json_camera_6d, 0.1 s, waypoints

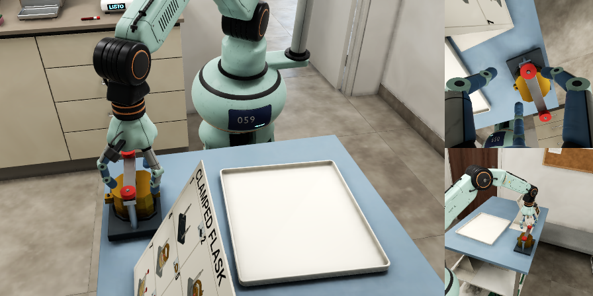R -174 60 828, -1 83 55, -75 -37 54, 85, tips 0 -50 147, 44 25 146, -44 25 146. Base. Camera 693, -1 -81 -59
{"arm": {"position": [-0.174, 0.060, 0.828], "rotation": [-0.656, 0.411, -0.632, -0.754, -0.371, 0.542], "gripper": 0.085, "thumb": [0.000, -0.050, 0.147], "index": [0.044, 0.025, 0.146], "middle": [-0.044, 0.025, 0.146]}, "base": [0.000, 0.000, 0.000]}

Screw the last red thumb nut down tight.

{"arm": {"position": [-0.097, 0.040, 0.876], "rotation": [-0.381, 0.228, -0.896, -0.919, -0.197, 0.341], "gripper": 0.085, "thumb": [0.000, -0.050, 0.147], "index": [0.044, 0.025, 0.146], "middle": [-0.044, 0.025, 0.147]}, "base": [0.000, 0.000, 0.000]}
